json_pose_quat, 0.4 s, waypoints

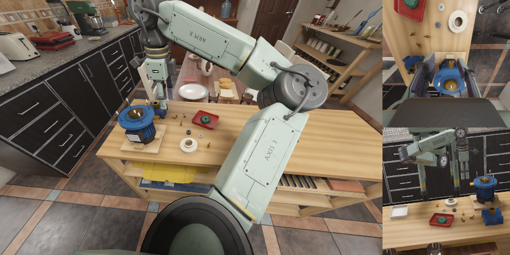R 618 135 220, 0 1 -100, -100 1 0, 50. Base. Head 5 47. Camera 236 7 490, 68 6 -73, 9 -100 0
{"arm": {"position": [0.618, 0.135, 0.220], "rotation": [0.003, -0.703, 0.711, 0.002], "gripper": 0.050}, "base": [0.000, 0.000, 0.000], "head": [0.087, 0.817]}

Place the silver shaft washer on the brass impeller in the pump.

{"arm": {"position": [0.632, 0.033, 0.122], "rotation": [0.000, -0.703, 0.711, 0.001], "gripper": 0.037}}
